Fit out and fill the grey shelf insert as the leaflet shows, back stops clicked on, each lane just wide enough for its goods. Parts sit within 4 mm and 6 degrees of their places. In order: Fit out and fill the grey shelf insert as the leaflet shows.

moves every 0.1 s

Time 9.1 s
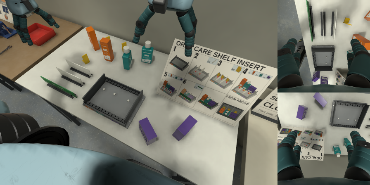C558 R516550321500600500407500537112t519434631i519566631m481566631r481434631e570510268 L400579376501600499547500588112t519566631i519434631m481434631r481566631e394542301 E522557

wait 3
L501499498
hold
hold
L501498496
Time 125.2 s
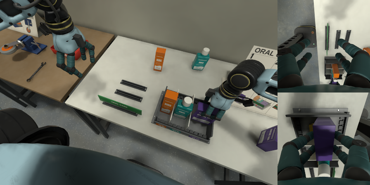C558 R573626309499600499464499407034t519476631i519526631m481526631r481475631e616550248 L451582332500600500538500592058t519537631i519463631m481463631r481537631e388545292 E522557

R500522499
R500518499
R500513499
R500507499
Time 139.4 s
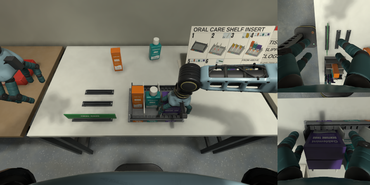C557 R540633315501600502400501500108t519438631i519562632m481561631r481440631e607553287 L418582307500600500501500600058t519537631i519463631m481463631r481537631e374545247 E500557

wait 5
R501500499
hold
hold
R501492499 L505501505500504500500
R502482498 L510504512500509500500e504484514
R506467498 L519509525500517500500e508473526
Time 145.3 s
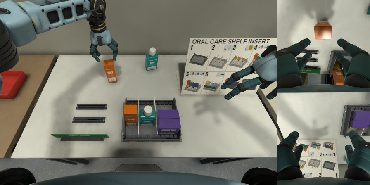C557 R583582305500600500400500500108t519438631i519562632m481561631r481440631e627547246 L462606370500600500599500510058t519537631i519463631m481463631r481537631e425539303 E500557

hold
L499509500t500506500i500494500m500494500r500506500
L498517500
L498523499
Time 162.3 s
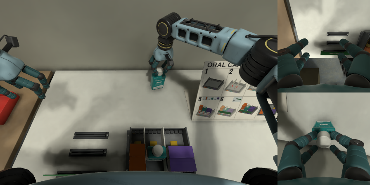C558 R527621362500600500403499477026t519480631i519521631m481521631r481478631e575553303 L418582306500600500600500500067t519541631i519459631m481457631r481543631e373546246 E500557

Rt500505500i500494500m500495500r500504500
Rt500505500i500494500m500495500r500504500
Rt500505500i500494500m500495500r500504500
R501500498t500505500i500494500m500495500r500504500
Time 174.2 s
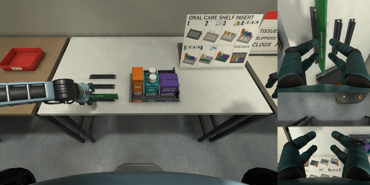C557 R609582305499600501400499499032t518476631i519524631m481524631r481476631e628550234 L438639338500588548500452588022t519519631i519481631m481481631r481519631e383554274 E500557

hold
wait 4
L499500499
R498499499 L498500499
hold
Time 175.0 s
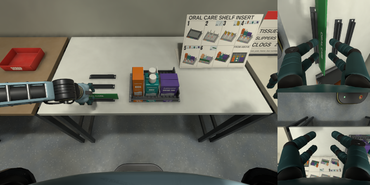C557 R610582305499600500400499499032t518476631i519524631m481524631r481476631e628550234 L438639337500588548500452588022t519519631i519481631m481481631r481519631e383554274 E500557

hold
hold
hold
Lt500512500i500514497m500513497r500512500
Li500517494m500517494
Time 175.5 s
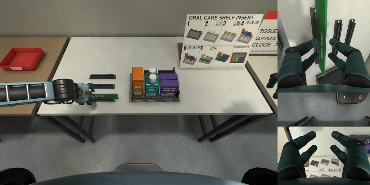C557 R610582305499600500400499499032t518476631i519524631m481524631r481476631e628550234 L438639337500588548500452588022t519521632i519483631m481483631r481521631e383554273 E500557

Li500517494m500517494r500511500
Li500515493m500515493
Li500510495m500510495
Li500506496
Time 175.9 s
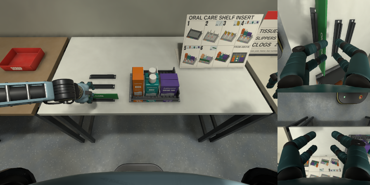C557 R610582305499600500400499499032t518476631i519524631m481524631r481476631e628550234 L438639337500588548500452588013t519531631i519502624m481502624r481531631e383554273 E500557

Lm500503498
hold
hold
L499505499e503497505
L499511499e504501506
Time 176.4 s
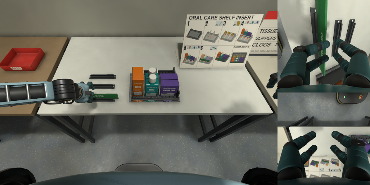C557 R610582305499600500400499499032t518476631i519524631m481524631r481476631e628550234 L438640337500588548500452588011t519531631i519505621m481504622r481531631e383554274 E500557

L499517500
L499519500
L499517502
L499512503
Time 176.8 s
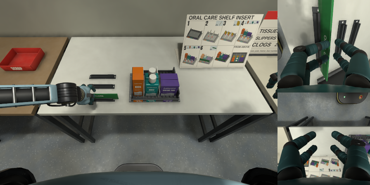C557 R610582305499600500400499499032t518476631i519524631m481524631r481476631e628550234 L438645338500588548500452588010t519531631i519505621m481504622r481531631e384555276 E500557

L499507503
hold
hold
hold
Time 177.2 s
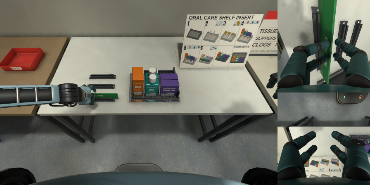C557 R610582305499600500400499499032t518476631i519524631m481524631r481476631e628550234 L438647339500588548500452588010t519531631i519505621m481504622r481531631e385556277 E500557

Lt500490500r500491500
Lt500482500r500489501
Lt500482500r500489500
Lt500482498r500489500
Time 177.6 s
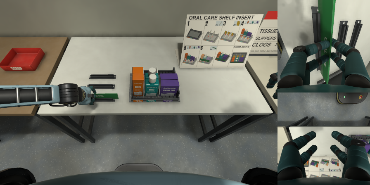C557 R610582305499600500400499499032t518476631i519524631m481524631r481476631e628550234 L438647339500588548500452588000t519517633i519504622m481504622r481521632e385556277 E500557

Lt499480496r500488499
Lt499479494i500502499m500502498r500488498
Li500504498m500504497r500487497
L500502498499500500500i500508497m500508496r500486496
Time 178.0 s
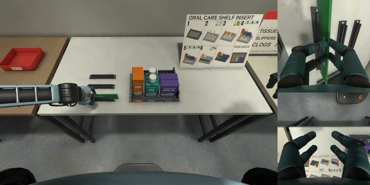C557 R610582305499600500400499499032t518476631i519524631m481524631r481476631e628550234 L438646339500588548501452588000t518512633i519501623m481501623r481514632e385556277 E500557

Li500511495m500511494r500484494
Lr500485494
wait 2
L499494499
L500485498
L505472495
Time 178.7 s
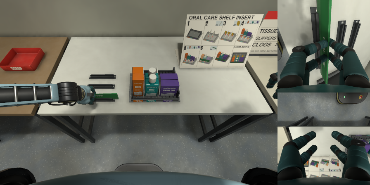C558 R610582305499600500400499499032t518476631i519524631m481524631r481476631e628550234 L438644339500588547501453588000t518513634i519501624m481502623r481514632e385555276 E500557

L513464489
L529469480e505490507
L545479474
L559490476500500501500
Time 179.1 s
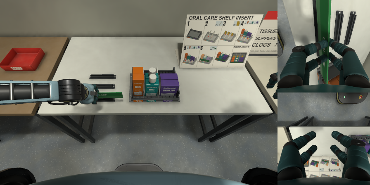C557 R610582305500600501400500499032t518476631i519524631m481524631r481476631e628550234 L448635333500588548500452588000t518512634i519501624m481502623r481514632e385552277 E500557

L567496483
L572499490e549509549
L573500495e557511547
L573500497500501499500e561509542
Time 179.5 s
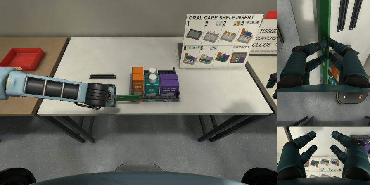C558 R609582305500600500400500499032t518476631i519524631m481524631r481476631e628550234 L470635330499588547501453588000t518512634i519501624m481502623r481514632e399555291 E500557

L573500498e565510536
L573500499
L573500499
L573499500
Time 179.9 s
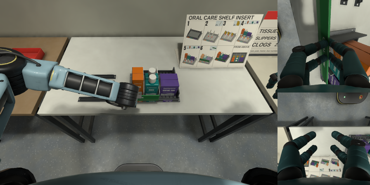C557 R609582305500600500400500499032t518476631i519524631m481524631r481476631e627550234 L493635330499588547501453588000t518512634i519501624m481502623r481514632e420559302 E500557

L571500500
L563499504
L552499509
R498499498 L536498513
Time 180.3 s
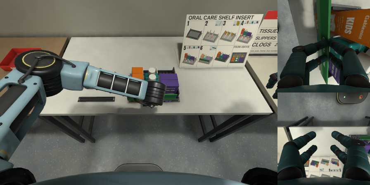C557 R609582305499600500400499499032t518476631i519524631m481524631r481476631e627550234 L513636332499588547501453588000t518512634i519501624m481502623r481514632e439563305 E500557

L521498515
L509497512
L502498507
hold
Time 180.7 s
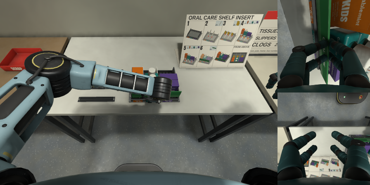C558 R609582305499600500400499499032t518476631i519524631m481524631r481476631e627550234 L518635335500588547501453588000t518512634i519501624m481502623r481514632e445564304 E500557

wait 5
L498499499
hold
hold
hold
L499500500
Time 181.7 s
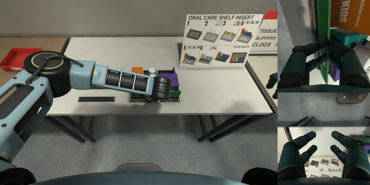C557 R609582305499600500400499499032t518476631i519524631m481524631r481476631e627550234 L517635336500588547501453588000t518512634i519501624m481502623r481514632e444564304 E500557

L499500502499500503500
L499500504497500505500
L499502503497500506500
L499503502
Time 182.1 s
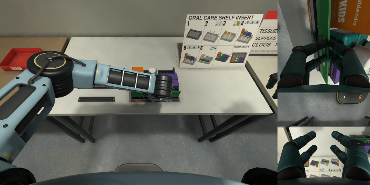C557 R609582305499600500400499499032t518476631i519524631m481524631r481476631e627550234 L517635337496589545503455589000t518512634i519501624m481502623r481514632e446563304 E500557

L499505500
L499506500500500501500
L501506500
L502504500
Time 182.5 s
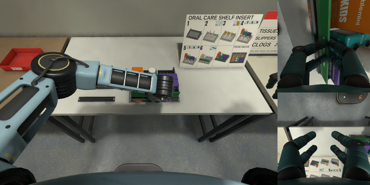C557 R609582305499600501400499499032t518476631i519524631m481524631r481476631e627550234 L517637337494589545504455589000t518512634i519501624m481502623r481514632e448564304 E500557

L502503500500500499500
L500504500500500497500
L499505500500500496500
L498506500500500495500e494500501
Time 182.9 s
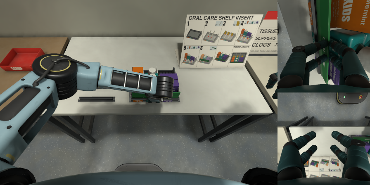C557 R609582305499600501400499499032t518476631i519524631m481524631r481476631e627550234 L518639337496589545503455589000t518512634i519501624m481502623r481514632e448565304 E500557

Le496498501
L499502500
hold
Li500506495m500505497
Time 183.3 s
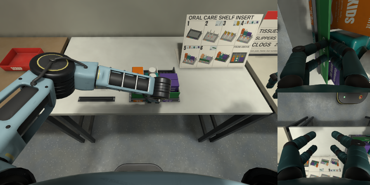C557 R609582305499600501400499499032t518476631i519524631m481524631r481476631e627550234 L518640337498589545502455589000t518512634i519501624m481502623r481514632e447564304 E500557

Li500509493m500508495
Li500512491m500511493
Li500514490m500513492
L499500499
L498502499m500513491
L498504499
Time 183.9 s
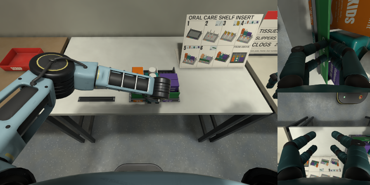C557 R609582305499600500400499499032t518476631i519524631m481524631r481476631e627550234 L517640337499589545502455589000t518512634i519500623m481501623r481513632e446565304 E500557

L498506499
L499506499
L499506499
L499506499
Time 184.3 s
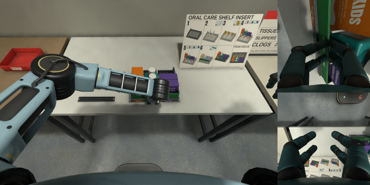C557 R609582305499600500400499499032t518476631i519524631m481524631r481476631e627550234 L517642337499589545502455589000t518512634i519501623m481501623r481513632e446566304 E500557

L499506499
L499506499
L499505499
hold
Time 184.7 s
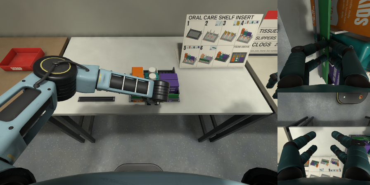C557 R609582305499600500400499499032t518476631i519524631m481524631r481476631e627550234 L517644337499589545502455589000t518512634i519501623m481501623r481513632e447567304 E500557

L499502499
hold
hold
Lt500499500i500485506m500484507r500499500
Lt500499500i500484507r500499500
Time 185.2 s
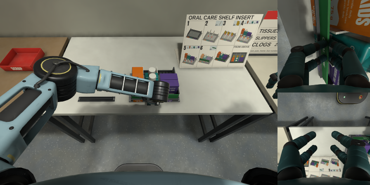C557 R609582305499600500400499499032t518476631i519524631m481524631r481476631e627550234 L517644337499589545502455589000t518512634i519497624m481497625r481514632e447567304 E500557

Lt500499500i500484507m500484507r500499500
Lt500501500i500483505m500483505r500501500
Li500492501m500491502
Lt500500499i500498499m500497500
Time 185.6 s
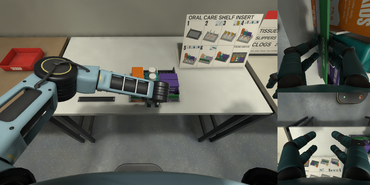C557 R609582305499600500400499499032t518476631i519524631m481524631r481476631e627550234 L517645337499589545502455589016t518512634i519481630m481481631r481514632e447567303 E500557

Lt500499500i500503499m500502499
Li500504499
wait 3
L499494499
L499488499
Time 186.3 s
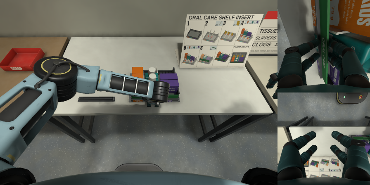C557 R609582305499600500400499499032t518476631i519524631m481524631r481476631e627550234 L517644337499589545502455589012t518512634i519484629m481483630r481514632e447567303 E500557

L499482498
L499478495
L499474490
L499474485
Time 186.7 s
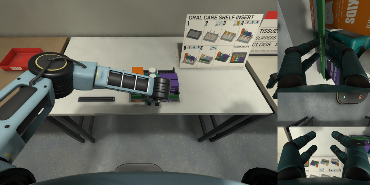C557 R609582305499600500400499499032t518476631i519524631m481524631r481476631e627550234 L517638336499589545502455589012t518512634i519484629m481483630r481514632e445564304 E500557

L499478485i500500501
L499483487m500501501r500499500
L499490492i500499502
hold
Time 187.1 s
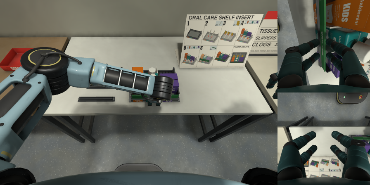C557 R609582305499600500400499499032t518476631i519524631m481524631r481476631e627550234 L517632332499589545502455589012t518512634i519484630m481483630r481514632e444561305 E500557

hold
hold
Rt500494500i500505500m500506500r500494500 L499491499498500500500t500504497i500501500m500501500r500503499
Rt500482500i500517500m500518500r500482500 L498480499495500500500t500516497i500489500m500489500r500515499
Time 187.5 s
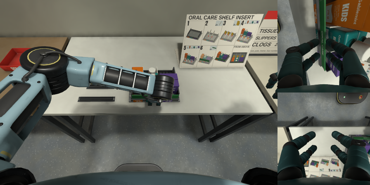C557 R609582305499600500400499499037t518473631i519526631m481526631r481474631e627550234 L517631331499590544502456590014t518513632i519483631m481484631r481514632e444561305 E500557

Rt500482500i500518500m500518500r500482500 L495464498490500499500t500527498i500477500m500477500r500526499
L489451498487500499500t500527499i500475500m500475500r500526499
L477444498485500499500
L463444499486500500500
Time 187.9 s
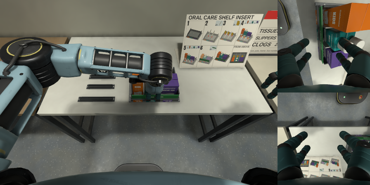C557 R609582305499600500400499499069t518457631i519542631m481542631r481458631e627550234 L513616331499595531502469595066t518542631i519459631m481460631r481540631e439555306 E500557

L449451499488500500500
L439459499490500500500m500498500r500502500
L434466499491500500500
L432470499492500500500
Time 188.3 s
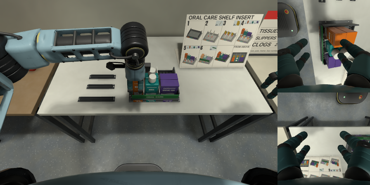C558 R609582305499600500400499499069t518457631i519543631m481542631r481458631e627550234 L495603331500598521502479598070t518543631i519457631m481457631r481542631e422549303 E500557

L437474499493500501500
L444477499494500501500
L457482499
L469487499497500501500
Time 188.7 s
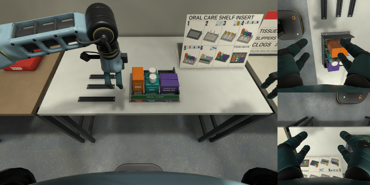C557 R609582305499600500400499499069t518457631i519543631m481542631r481458631e628550234 L478596331500599516502484599070t518543631i519457631m481457631r481543631e407547297 E500557

L481493499
hold
L496499499499500500500
hold
